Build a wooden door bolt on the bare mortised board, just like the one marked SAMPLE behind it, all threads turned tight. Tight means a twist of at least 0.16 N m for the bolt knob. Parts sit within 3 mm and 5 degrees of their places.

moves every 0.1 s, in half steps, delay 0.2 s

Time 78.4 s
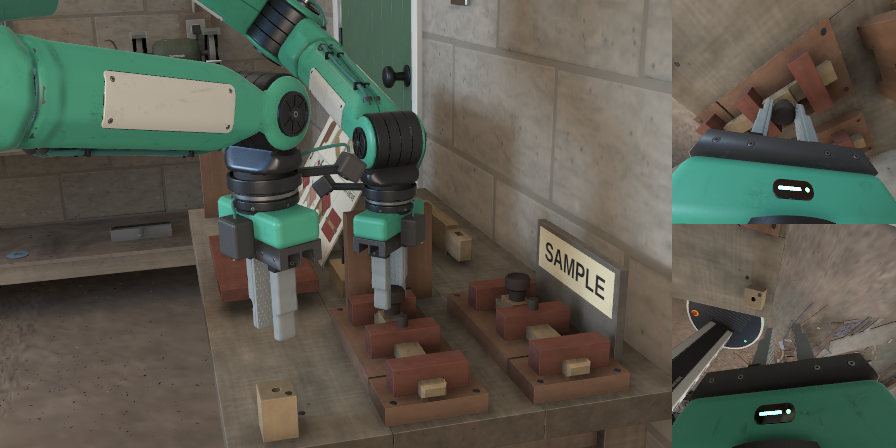C517 R483585435500600500559500419027e425507366 L518605502500600501552500586032e481521582

L497500497498400499500
L498498499499380502500
L499496502499378502500
L499498502500378500500
L497500503500378500500e477526490
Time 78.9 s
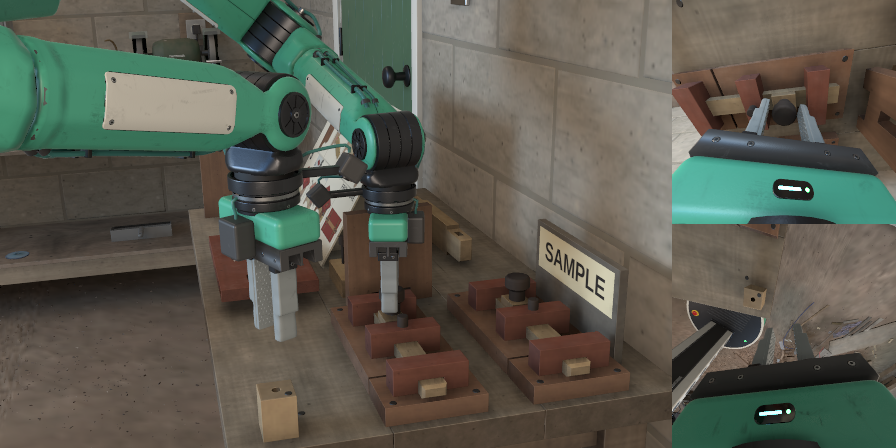C517 R483585435500600500559500419027e425507366 L518605501499600500486500599042e476527582

L499500502502378501500
L500498503502378501500
L499498502500378500500
L499498502501378498500
L499498502500376500500
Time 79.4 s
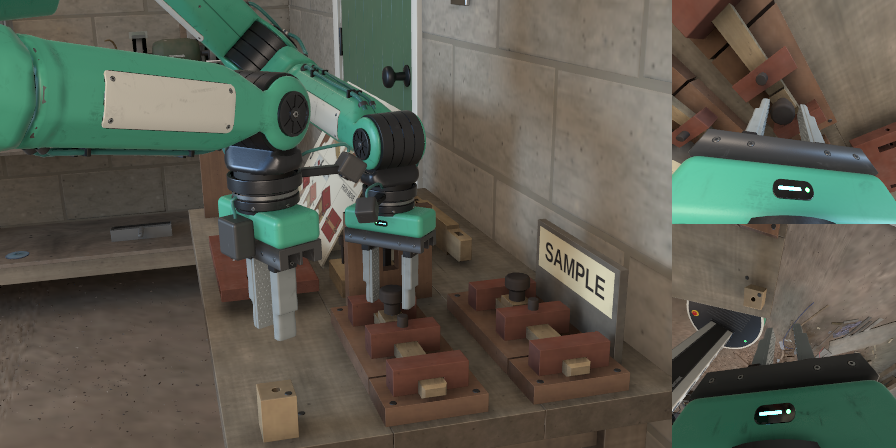C517 R483585435500600500559500419027e425507366 L517605501499600499409500541042e470533580

L499498502500376500500
L500500503500378500500
L499500502502380501500
L500500503502378501500
L499498502500378500500
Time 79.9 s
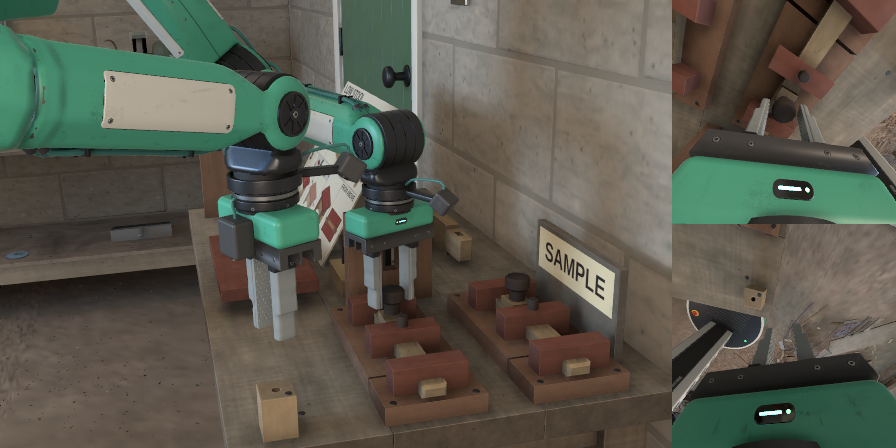C517 R483585435500600500559500419027e425507366 L518605501500600499431500427042e457544574

L497498503500378500500e465524464
L497498503501378498500
L499498504501378498500
L499498502500378500500
L499500502500378500500
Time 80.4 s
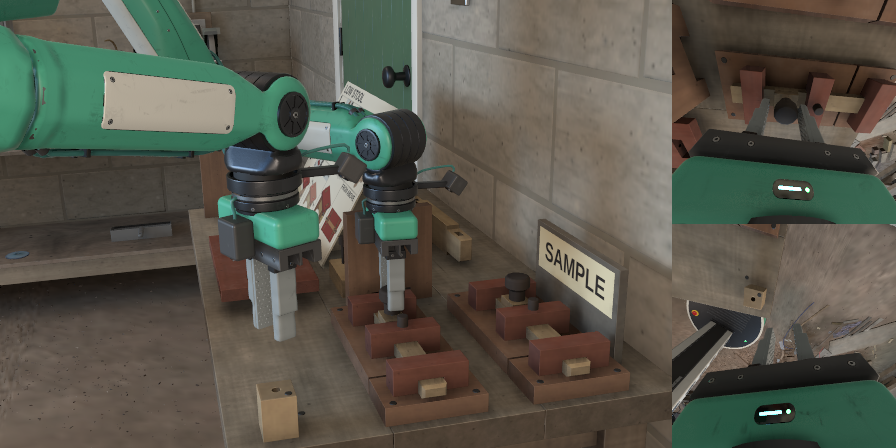C517 R483585435500600500559500419027e425507366 L517605501500600500536500407042e446550564

L499500502500378500500e467510447
L499498504501384498500
L499498504501406498460
L499498502500488500460
L497498500500572500460
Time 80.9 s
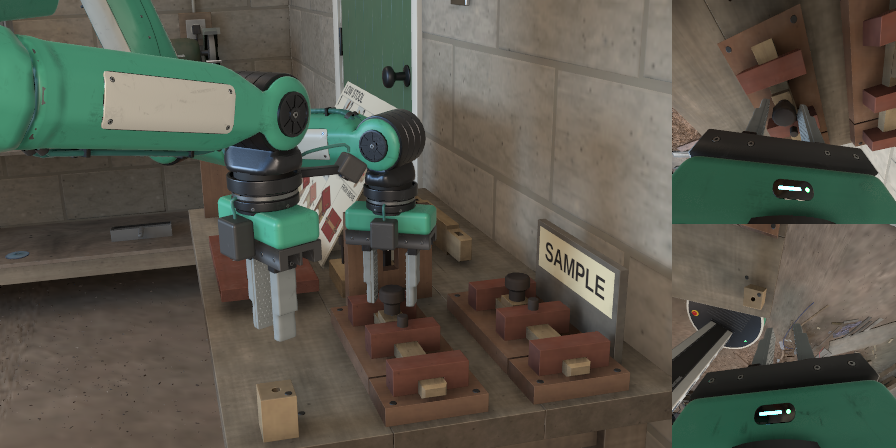C517 R483585434500600500559500419027e425507366 L517605501500600500599500488042e437553550

L500498500501616498500e544488557
L499498502500624500500
L497498500500624500500
L496498499500622500500
L494498500499622502500
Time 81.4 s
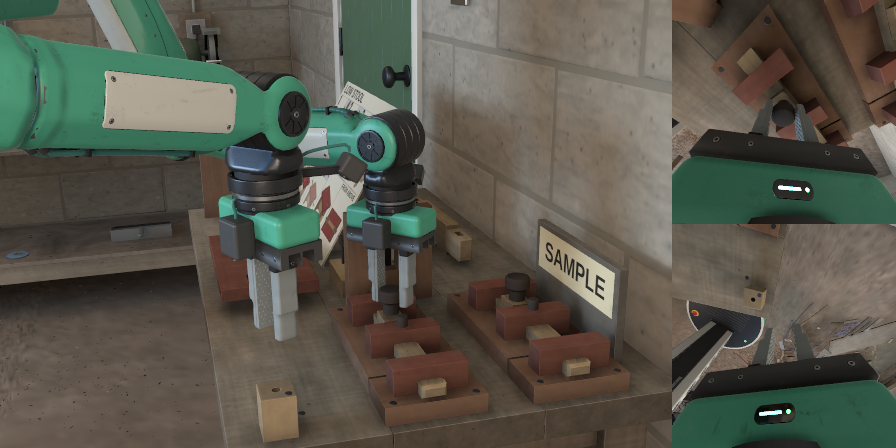C517 R483585435500600500559500419027e425507366 L518605501501600500566500425032e445551562

L494500500500622503500
L496500502499622502500
L496500502499624502500
L494500500497624500500e546468535
L494498500497622500500
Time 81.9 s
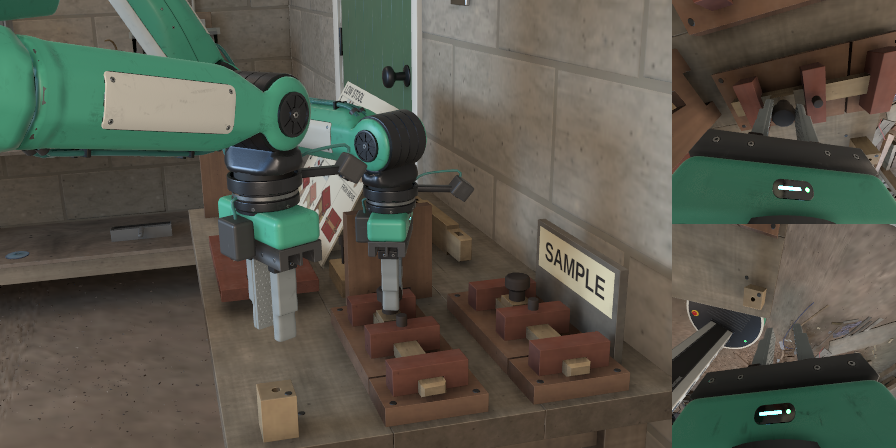C517 R483585434500600500559500419027e425507366 L518605501501600501461501408032e456545572

L495498503499622502500
L495498503500622500500
L497498503500622500500
L497498503500622500500
L499498504498622499500
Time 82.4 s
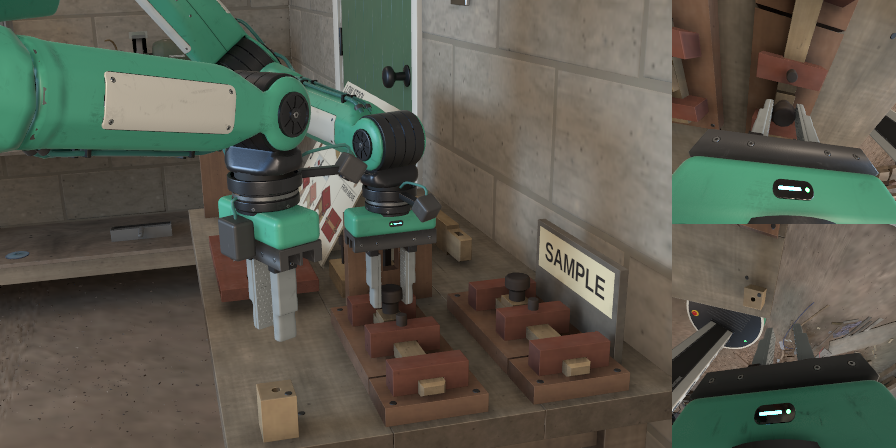C517 R483585434500600500559500419027e425507366 L517606501500600499400500495032e467536579

L500498503498622499500
L500500503498624499500
L500498500497624497500
L500498500497622497500
L501500498497620497500
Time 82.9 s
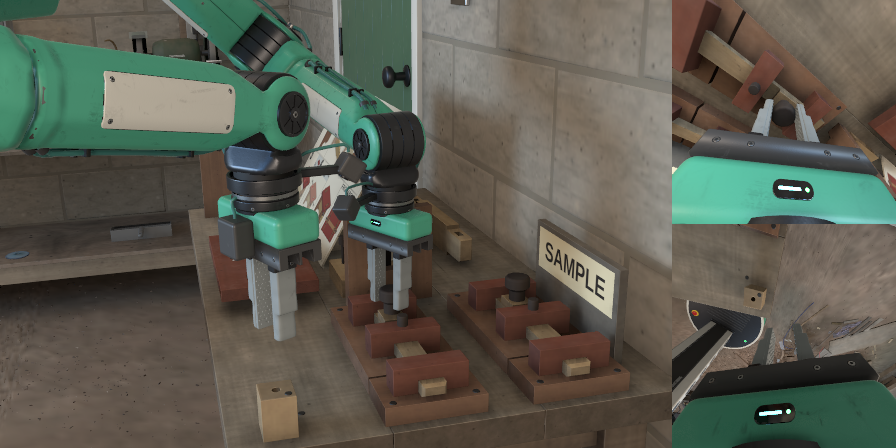C517 R483585435500600500559500419027e425507366 L517606501499600500452499588032e475527582

L501500498497616497500
L498500499496602499500
L498500499497564500500
hold
L498500496497504500500
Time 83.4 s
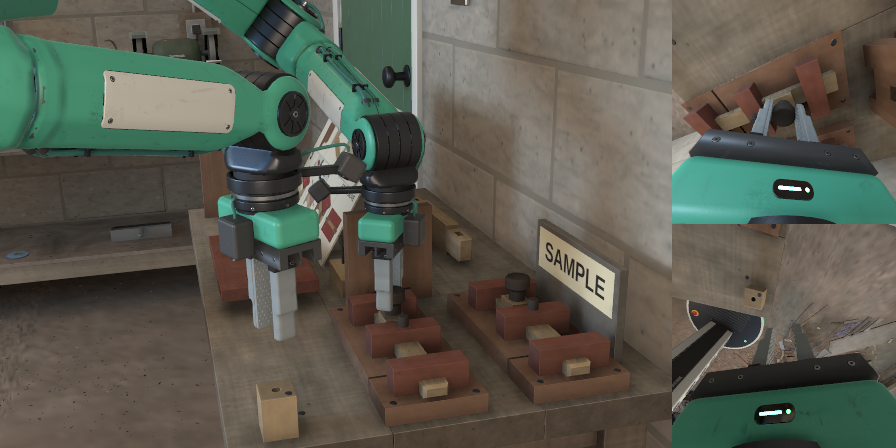C517 R483585435500600500559500419027e425507366 L517606502500600501548499588032e481521582

hold
hold
L498500496497450500510
L498500496498400499500
L500500497498376499500
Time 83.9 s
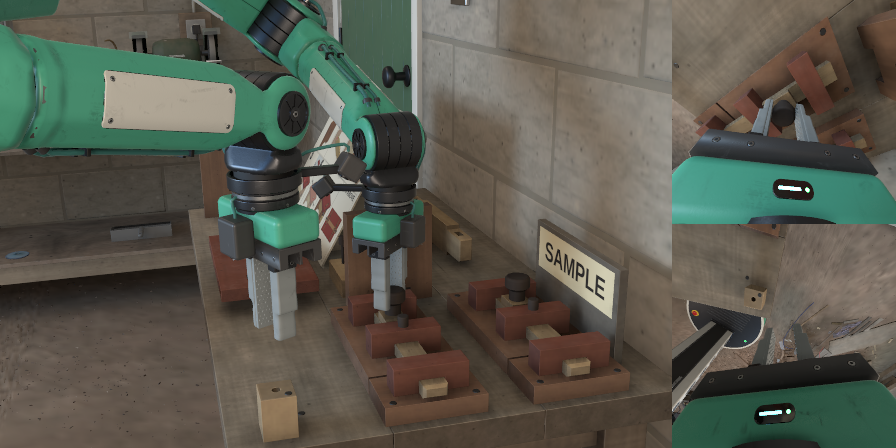C517 R483585435500600500559500419027e425507366 L517606502500600501541500591032e480522582

L499498502500376500500
L497496503499378502500e477526493
L497498503500378500500
L500498503500378500500
L499500502500378500500
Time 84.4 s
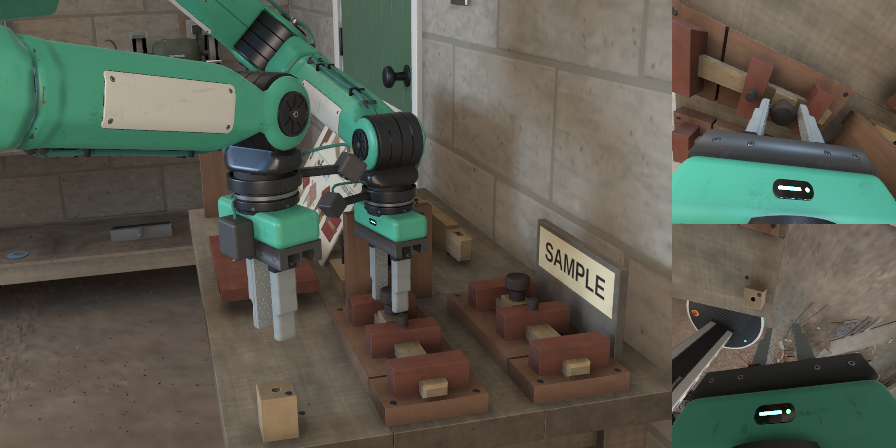C517 R483585435500600500559500419027e425507366 L517606501500600499436500577042e473530582

L500498500500376500500
L499498502502376501500
L500498503502378501500
L499500502500378500500
L499498502500378500500
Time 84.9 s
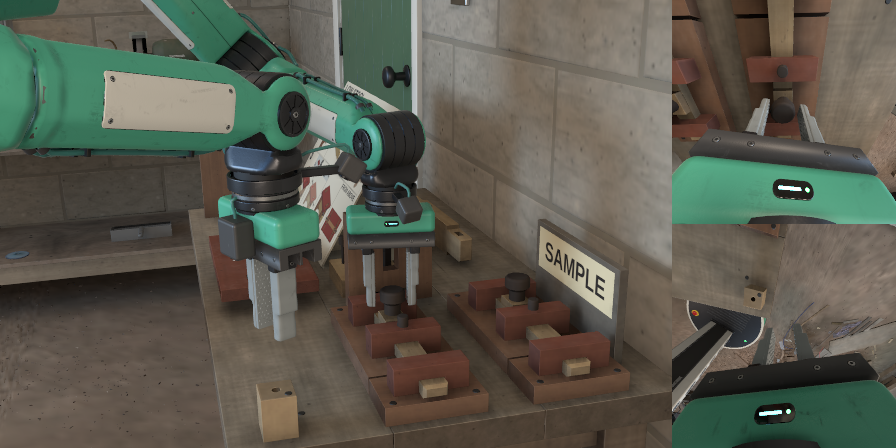C517 R483585435500600500559500419027e425507366 L518606501500600500403500475042e464538578

L499498502500378500500e468528472
L500498503500378500500
L499500504500378500500
L497498503500378500500
L497498503502376501500
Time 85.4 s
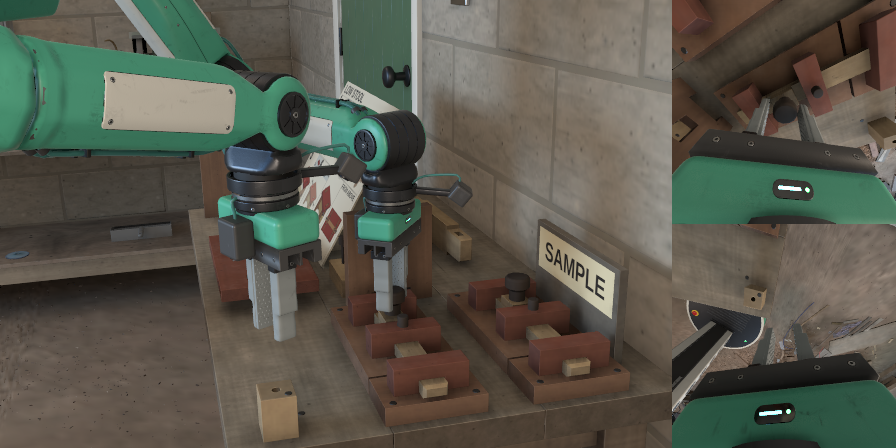C517 R483585435500600500559500419027e425507366 L518606501500600499480499402042e454546571

L499498502502378501500
L499500502501378498500e466516451
L500500503501378498500
L499498504500380500500
L497498503500386500500
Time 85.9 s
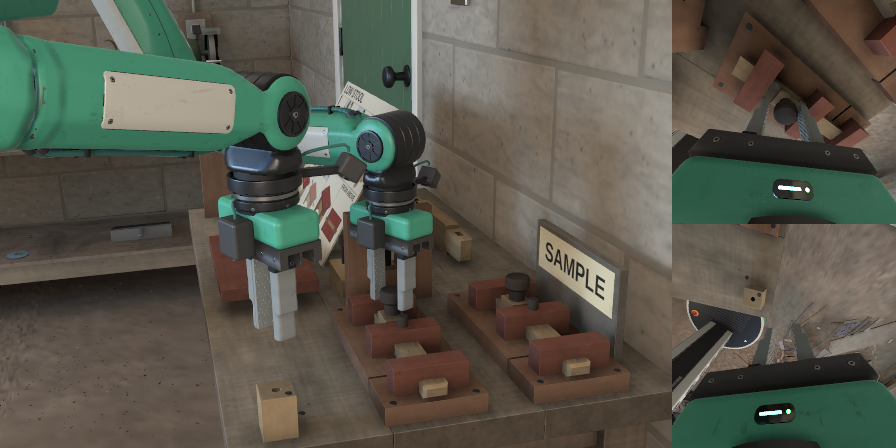C517 R483585434500600500559500419027e425507366 L518606501500600500580500440042e443552559

L497500503501404498460e476504455
L499498502501486498460
L499498502501572498461
L500498500500616500500
L500498500500624500500
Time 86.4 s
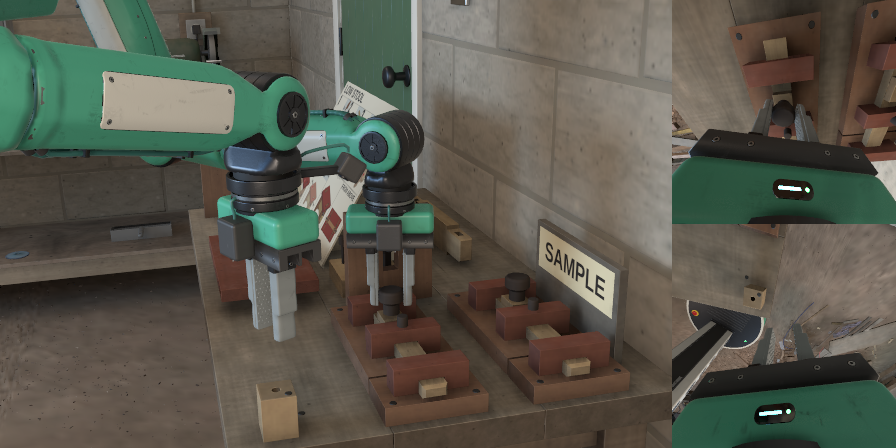C517 R483585434500600500559500419027e425507366 L517606501500600500596500472032e439553554

L497498500500622500500e548482555
L497498500498622499500
L496498502499622502500
L496498502499622502500
L496498502499622502500
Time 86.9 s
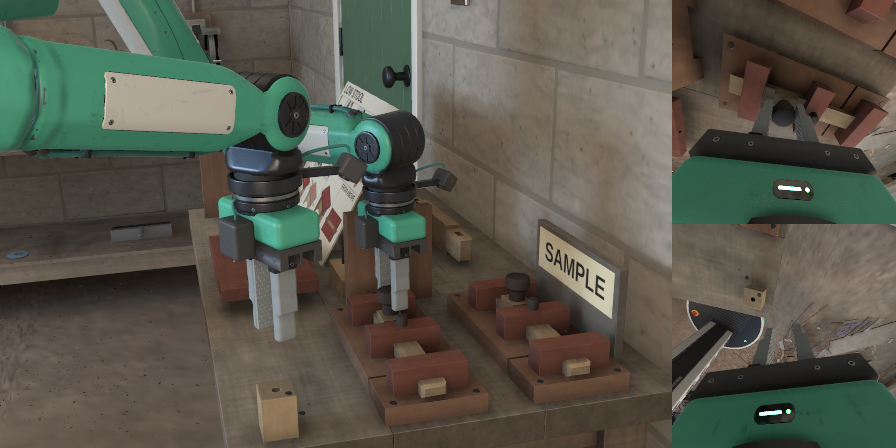C517 R483585434500600500559500419027e425507366 L518606501501600501516501401032e450548567

L496500502497624500500
L494500500497622500500
L494498500499622502500
L496498502499622502500
L496498502499624502500
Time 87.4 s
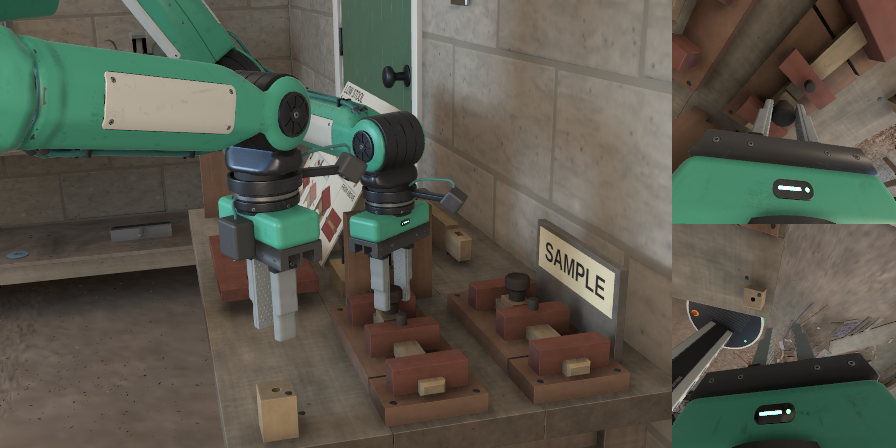C517 R483585435500600500559500419027e425507366 L518606501501600500418501442032e461541576

L496498502500622500500
L497498503498622499500
L497498503498622499500
L499498502498622499500
L499498502498624499500
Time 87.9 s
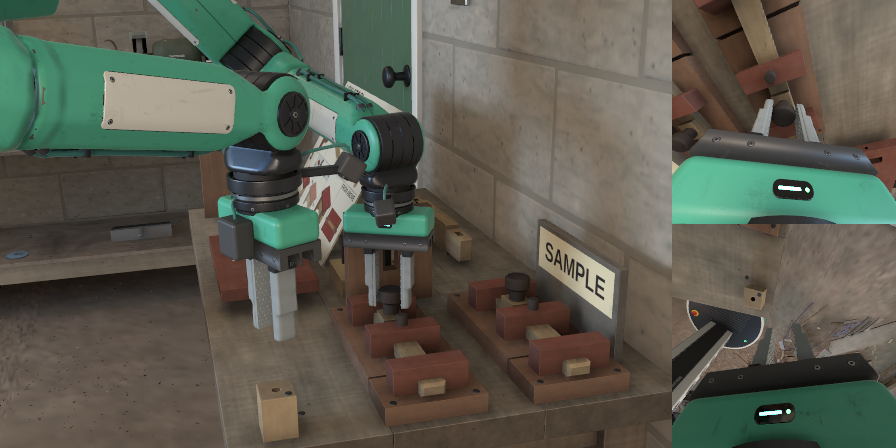C517 R483585435500600500559500419027e425507366 L517606501500600499412500548032e470533581

L500498500498622499500
L500498500498622499500
L500498500498622499500
L500498500498616499500
L498498499497602497500
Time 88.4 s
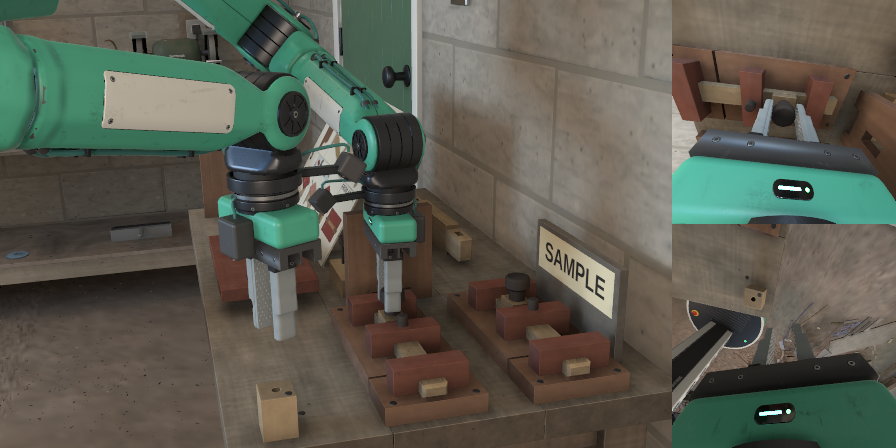C517 R483585435500600500559500419027e425507366 L517606501499600500505500600032e478524582

L498498499498564499500
hold
L497498497497504500500
hold
hold
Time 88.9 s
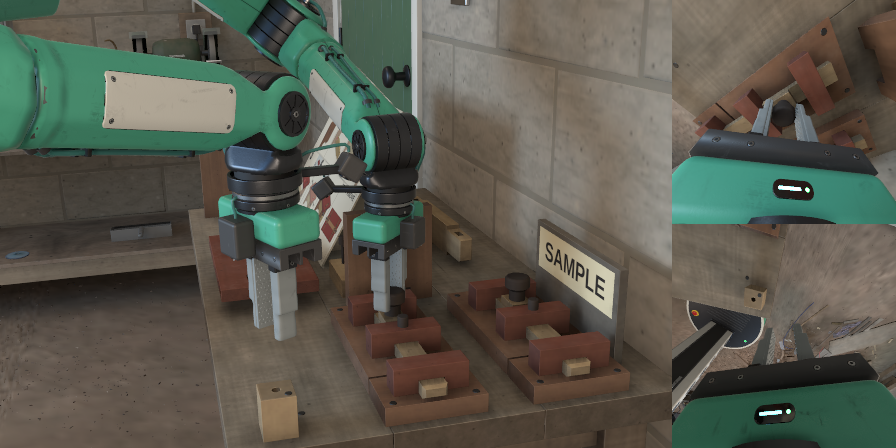C517 R483585435500600500559500419027e425507366 L517606502500600500552500585032e481521582

L500498497498450499510
L500498497500400500500e484520494
L498498499499378502500
L499498502500376500500
L497500503500378500500
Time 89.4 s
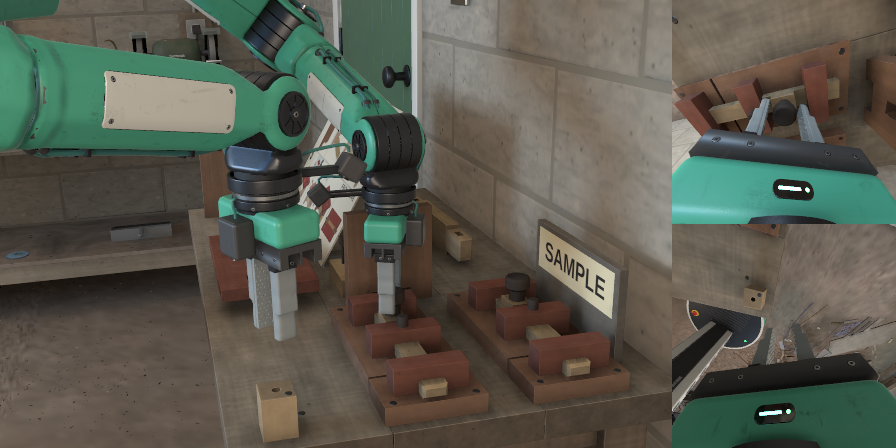C517 R483585435500600500559500419027e425507366 L518606501500600500509500600042e479523582

L499498502500378500500
L500498503500378500500
L499498502500378500500
L499498502500378500500
L499498502502378501500e473528482
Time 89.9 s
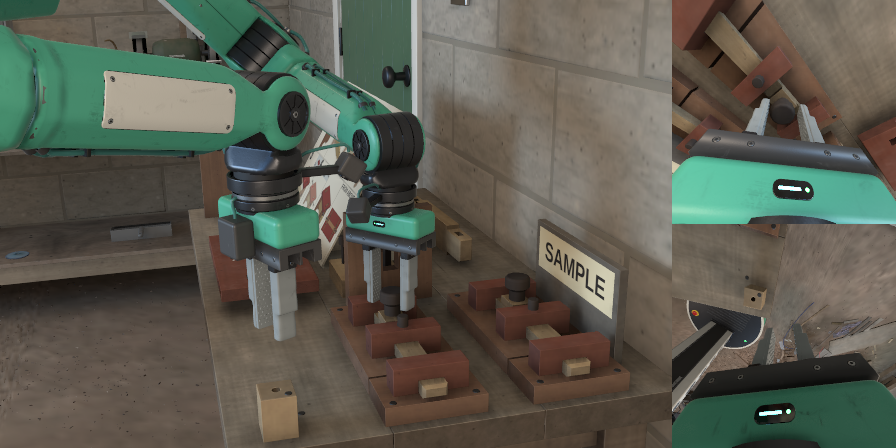C517 R483585435500600500559500419027e425507366 L517606501500600499409500541042e469533581

L500500503502378501500
L500500503500378500500
L499498504500376500500
L499498502500378500500
L499498502502378501500
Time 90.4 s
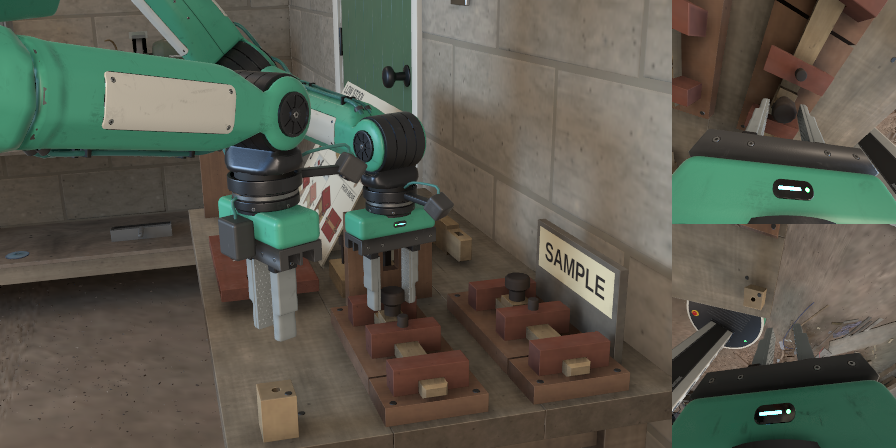C517 R483585435500600500559500419027e425507366 L518606501500600499423500436042e460542576

L499500502502378501500
L499500502501378498500
L497498503501378498500e465520461
L497498503500378500500
L500498503500378500500
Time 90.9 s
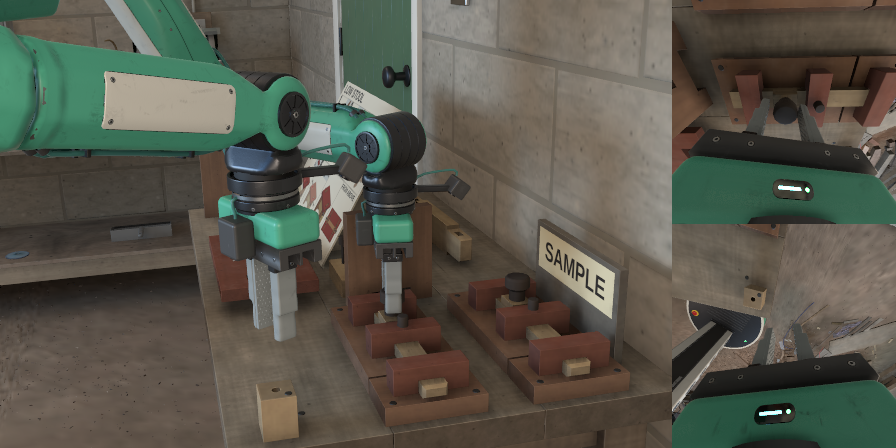C517 R483585435500600500559500419027e425507366 L517606501500600500525500403042e449549567

L499500502500376500500
L499498502501378498500
L497498503501386498500e470508450
L497498503501406498460
L500498503500486500460
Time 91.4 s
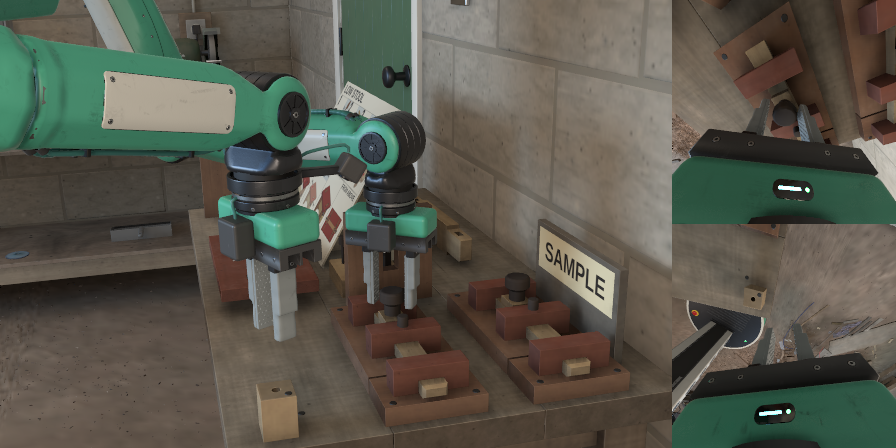C517 R483585435500600500559500419027e425507366 L517606501500600500595500469042e440553556

L500498500500572500460
L500498503500616497500
L499498502498624499500e545486558
L497498500500622500500
L497498500500624500500
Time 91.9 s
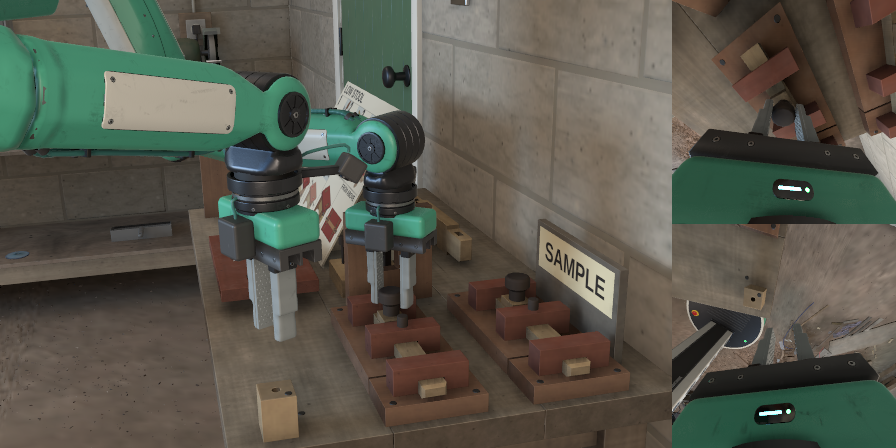C517 R483585435500600500559500419027e425507366 L518606501501600500575500433032e443552560

L497498500500624500500
L496500502499622502500
L496500502497622500500
L494500500497622500500
L494498500499624502500
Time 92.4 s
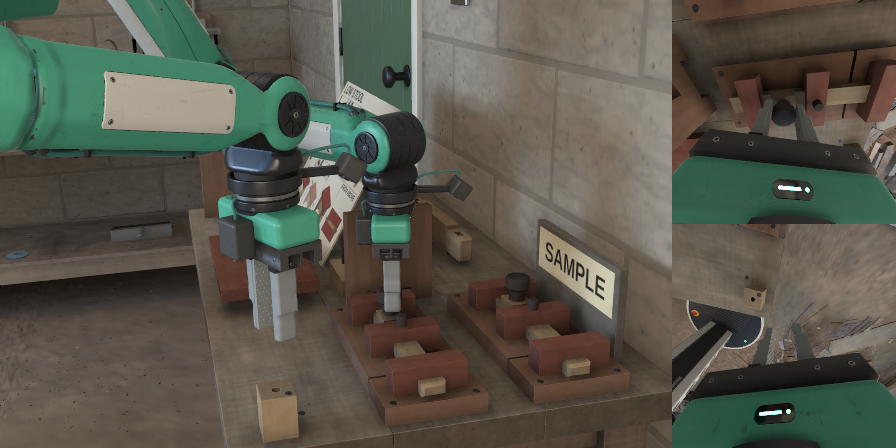C517 R483585434500600500559500419027e425507366 L518606501501600501472501404032e455546571

L494498500499622502500
L496498502499622502500e544464525
L496498502500622500500
L496498502500622500500
L497498503500624500500
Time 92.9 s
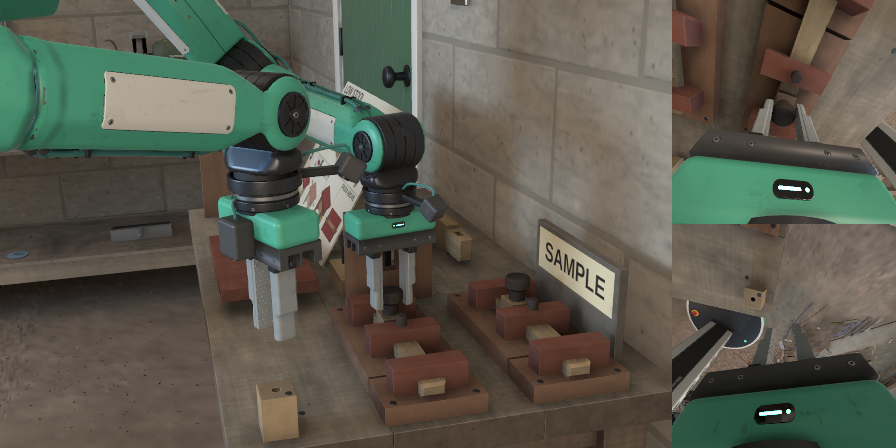C517 R483585435500600500559500419027e425507366 L518606501500600500404500472032e463539577

L497498503500624500500
L499498502498624499500
L499498502498622499500
L499498502498622499500
L500498500498622499500
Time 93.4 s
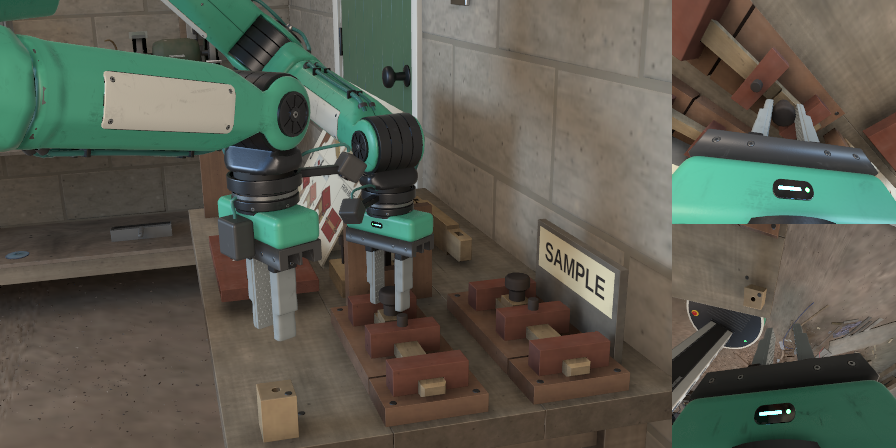C517 R483585435500600500559500419027e425507366 L517606501500600500442500582032e474529582

L498498499498622499500
L498500499498616499500
L498500499498604499500
L498500499497564500500
L498500499497524500500
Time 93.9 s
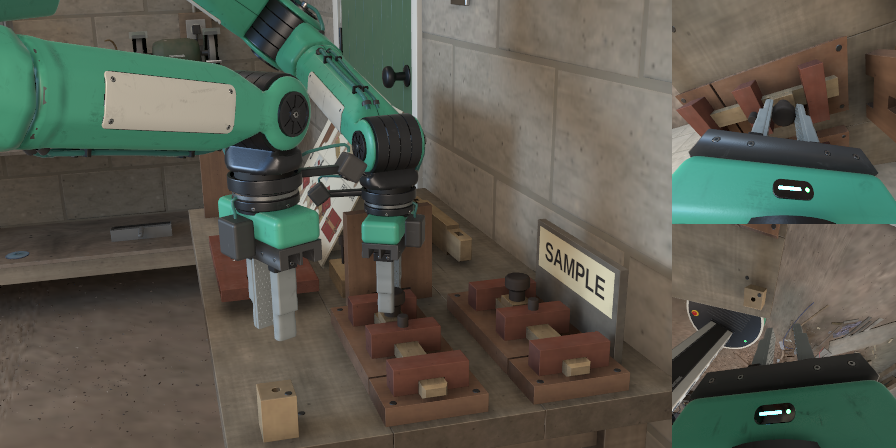C517 R483585435500600500559500419027e425507366 L517606502500600501543499590032e480521582

hold
hold
L497498497498450499510
L497498497500400500500
L498498499499378502500
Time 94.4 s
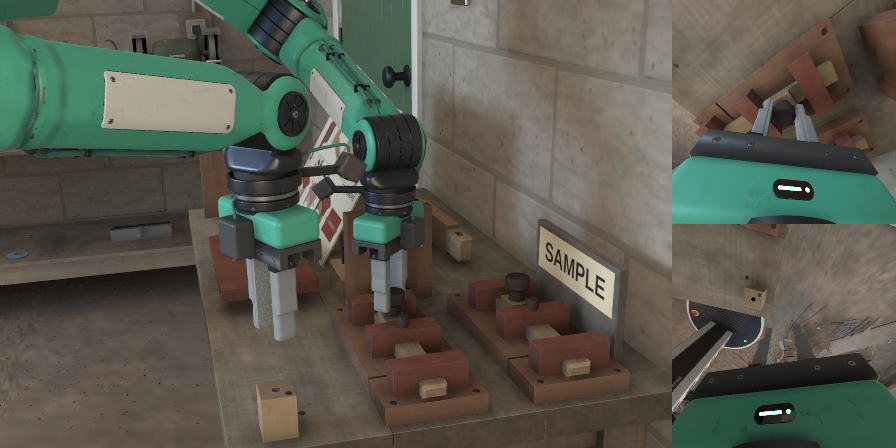C517 R483585435500600500559500419027e425507366 L517606502500600500541500591033e480521582

L499500502500376500500
L499500502500376500500e477526493
L499498502500378500500
L500498503500378500500
L499498502500378500500
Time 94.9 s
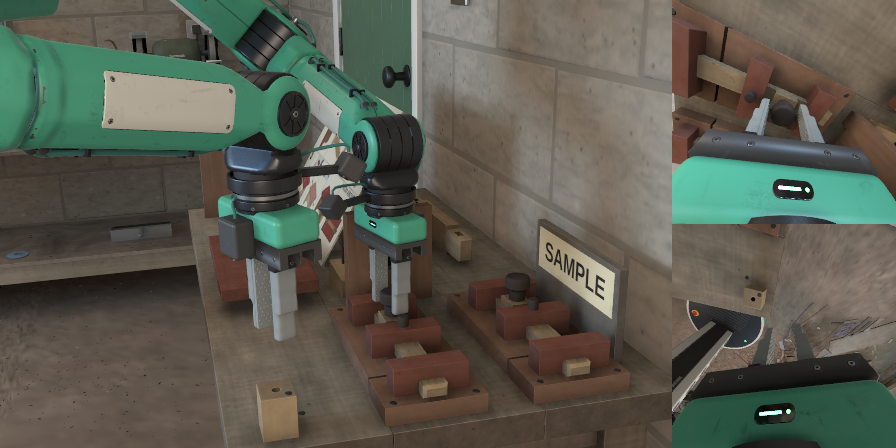C517 R483585435500600500559500419027e425507366 L518606501500600499436500577042e474529582

L499498502500378500500
L499498502502376501500
L499500502502378501500
L499498502500378500500
L500498503500378500500
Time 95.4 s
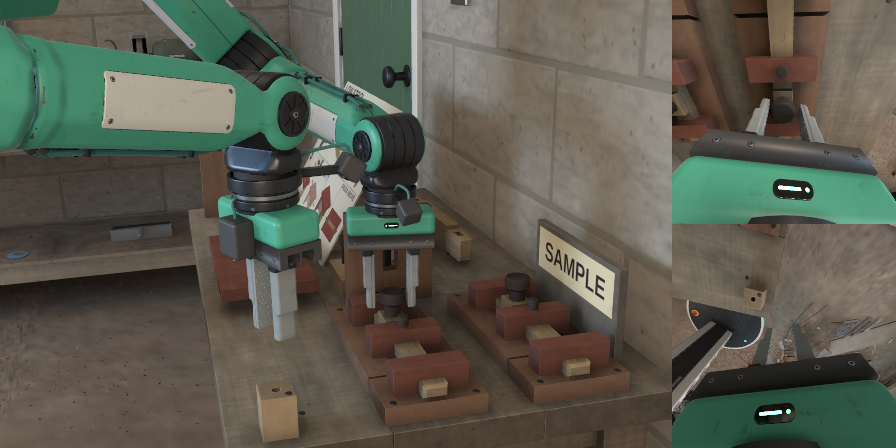C517 R483585435500600500559500419027e425507366 L517606501500600499403500475042e465538578

L499498502500378500500
L497500503502376501500e467526468
L499500502500376500500
L500498503501378498500
L497498503500378500500
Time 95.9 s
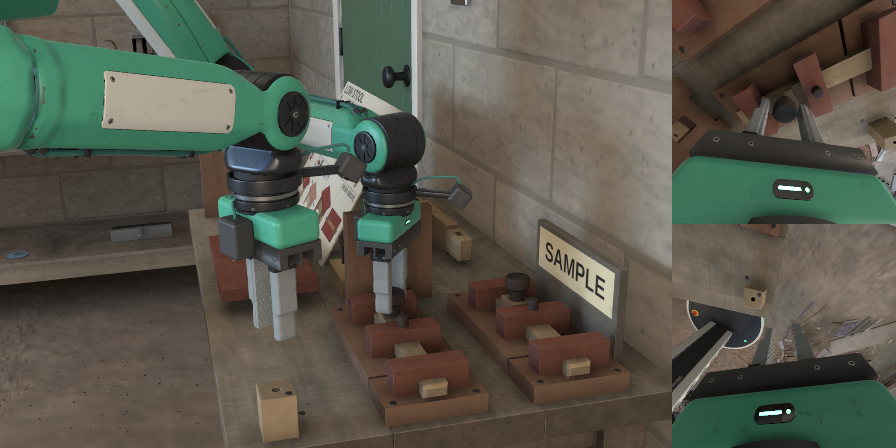C517 R483585435500600500559500419027e425507366 L518606501500600500470500405042e456544573

L499498502500378500500
L499500502500378500500e466518454
L499498502500380500500
L499498504500380500500
L497500503502384501500
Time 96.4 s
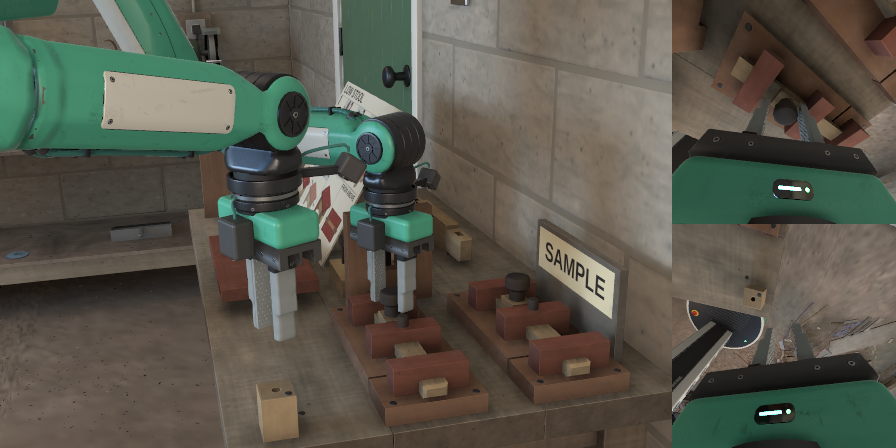C517 R483585435500600500559500419027e425507366 L518606501500600499580500439042e443552560

L499500502503406500460
L499498502501486498460e501498496
L499498502500572497467
L500498503498616499500
L500498500500622500500
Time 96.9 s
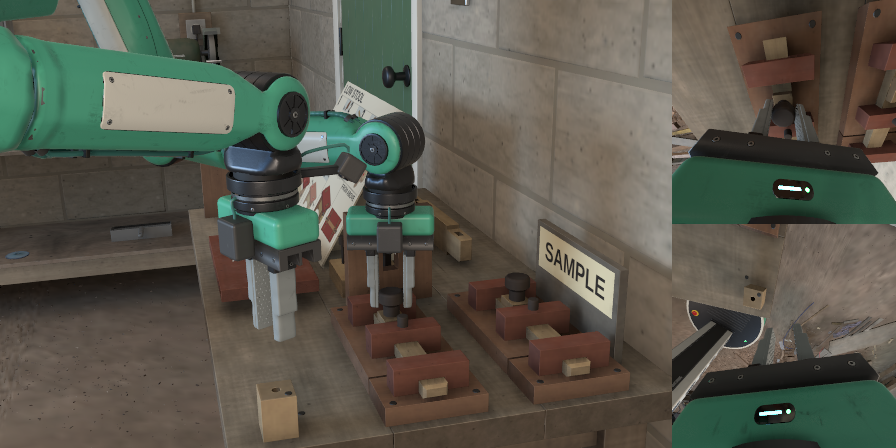C517 R483585434500600500559500419027e425507366 L517606501500600500596500472032e440553555

L497498500500624500500
L497498500498624499500e549476551
L497498500498622499500
L497498500497624500500
L496498502497624500500
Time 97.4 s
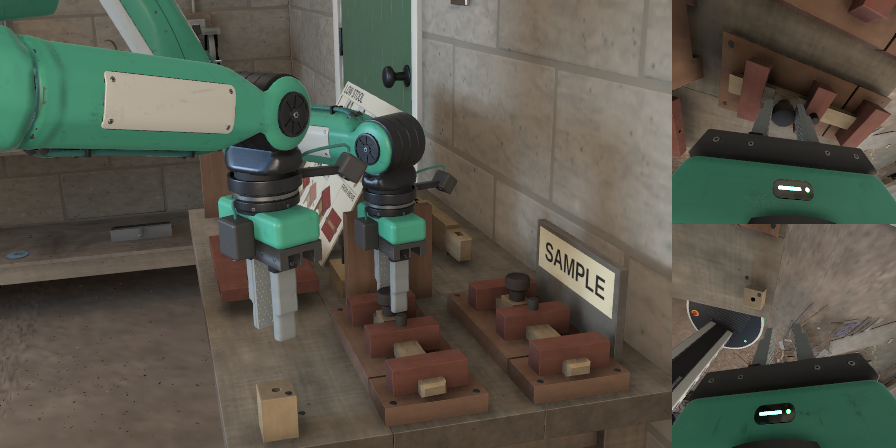C517 R483585434500600500559500419027e425507366 L518606501501600501517501401032e451548568

L496498502499622502500
L494498500499622502500
L494498500499624502500
L496498502499622502500
L496498502499622502500
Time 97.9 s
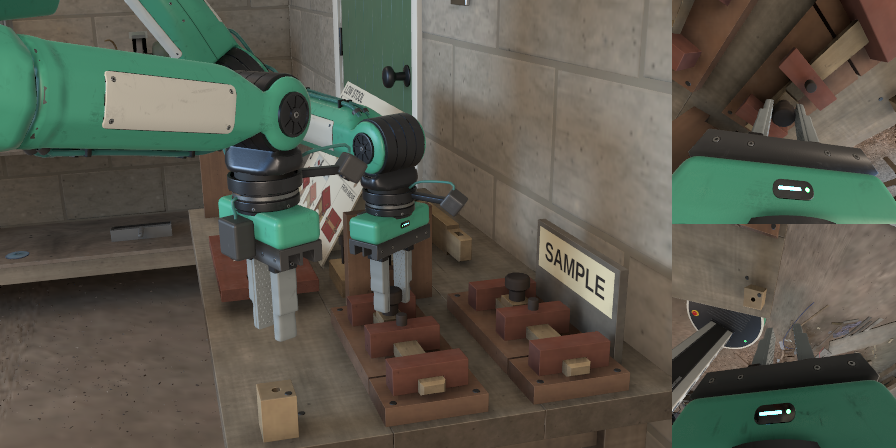C517 R483585435500600500559500419027e425507366 L518606501501600500418501442032e461540576

L496498502500622500500
L497498503498624499500
L499498502498624499500
L499498502498624499500
L499496502498622499500
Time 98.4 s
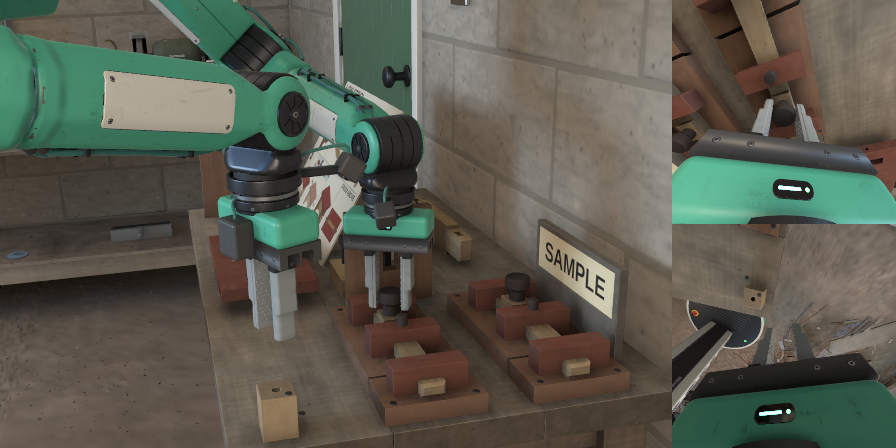C517 R483585435500600500559500419027e425507366 L517607501500600500413500549032e471532581

L499496502498622499500
L500498500498622499500
L500498500498622499500
L498498499498618499500
L498498499498606499500
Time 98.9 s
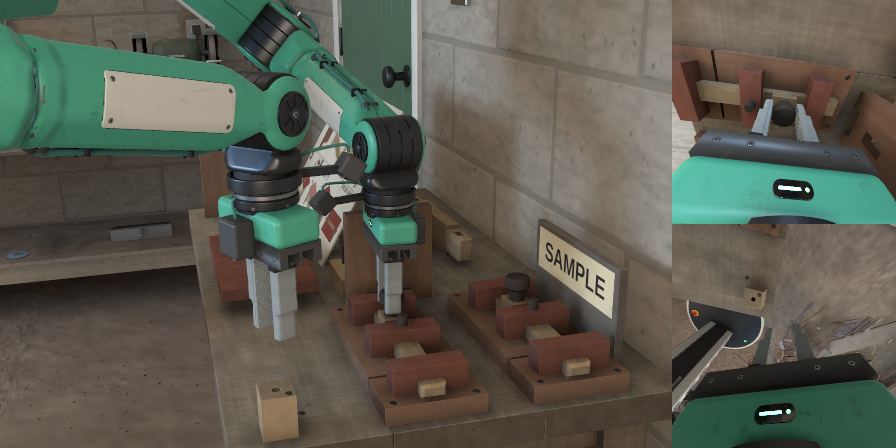C517 R483585435500600500559500419027e425507366 L517607501500600500504500600033e478524582

L498496499498568499500
L498496499498528499500
hold
hold
L497498497500502500523
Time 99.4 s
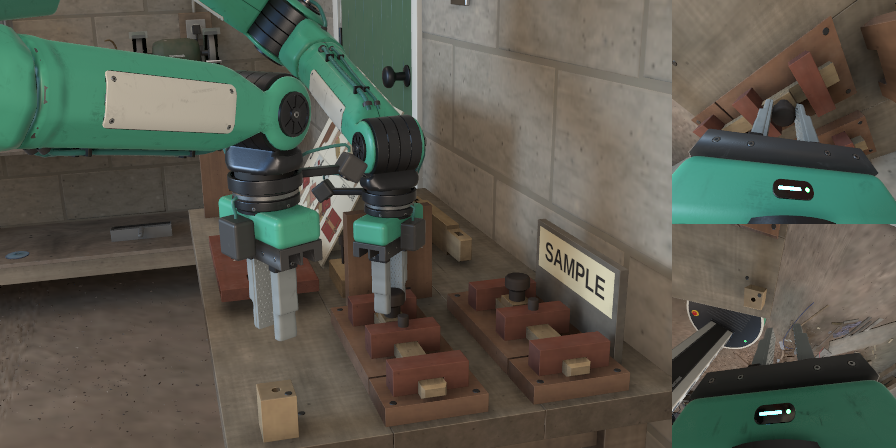C517 R483585435500600500559500419027e425507366 L518607502500600500551500586032e481521582

hold
hold
hold
L499494504
L499480504
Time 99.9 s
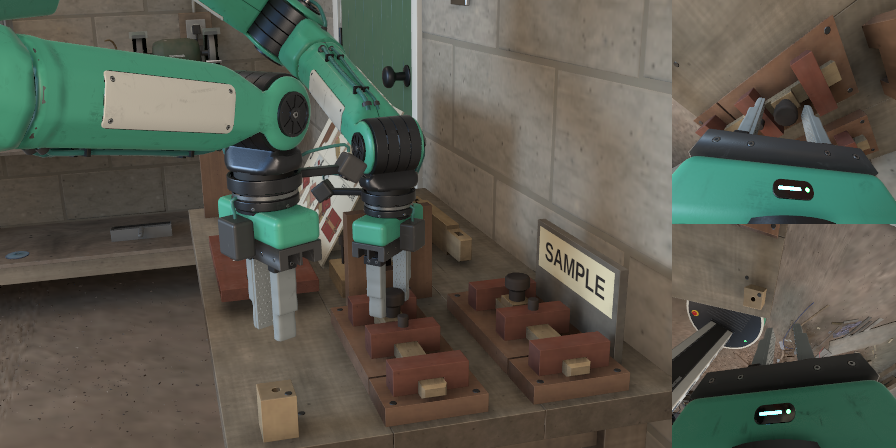C517 R483585434500600500559500419027e425507366 L517607501500600500552500586055e481521582

L499464502
L497446500
L492436503e517472517
L464440511
L430448516
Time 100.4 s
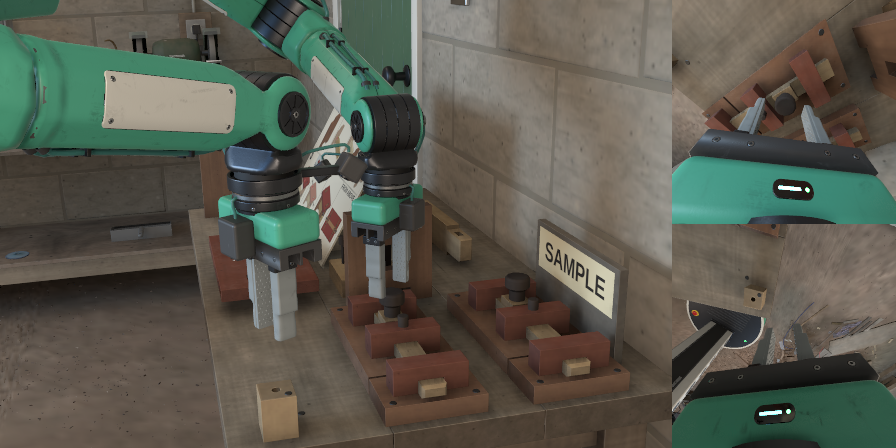C517 R483585435500600500559500419027e425507366 L517596501500600500552500586055e483517585

L409454522
L408454523
L413458520
L425464516
L443472514
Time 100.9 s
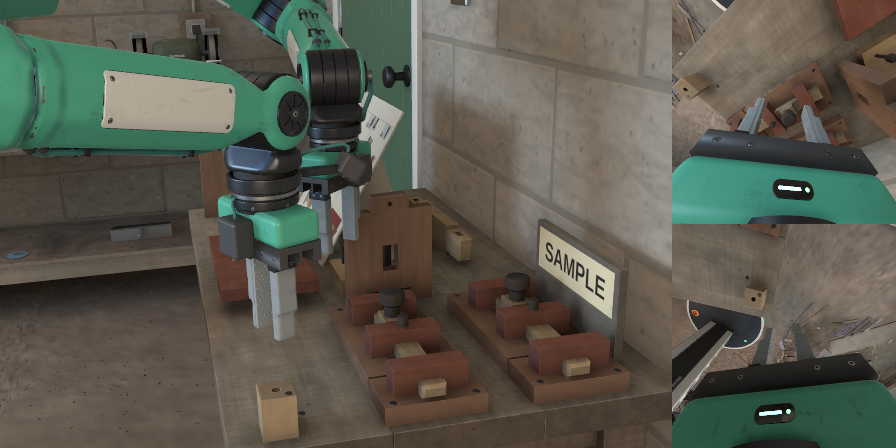C517 R483585435500600500559500419027e425507366 L497584506501600500552500585055e481514597

L460480510
L476490506
L490496502
hold
hold
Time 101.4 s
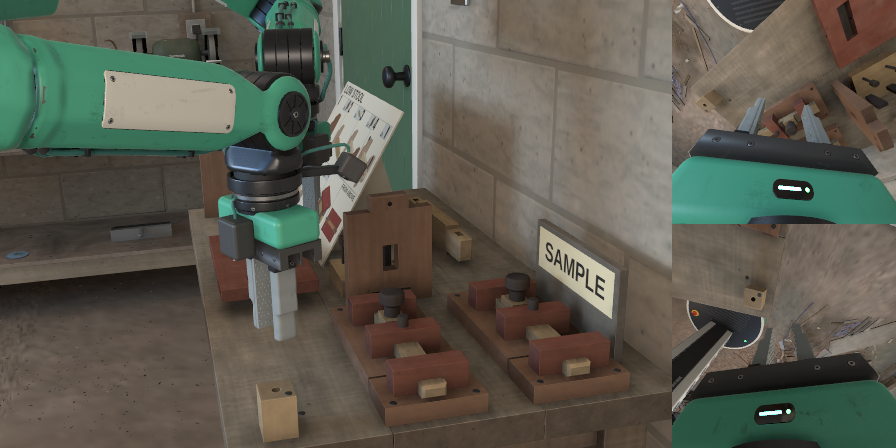C517 R483585435500600500559500419027e425507366 L487580508500600500552500586055e479514600

hold
hold
hold
hold
hold
